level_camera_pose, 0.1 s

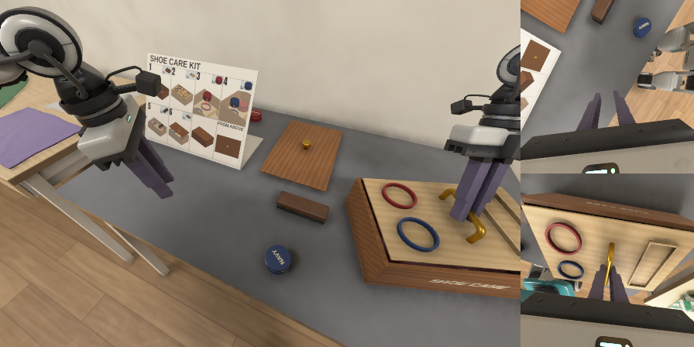R 399 336 214, -5 90 -43, 100 1 -9, 11. L -196 315 271, 17 98 4, 24 0 -97, 30. Base. Head 0 46. Camera 473, 0 72 69, 100 0 0
R600584304495590457600501491011 L451579318517598504524500403030 B500500500 E500500

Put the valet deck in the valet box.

R600590304495590457600501491000
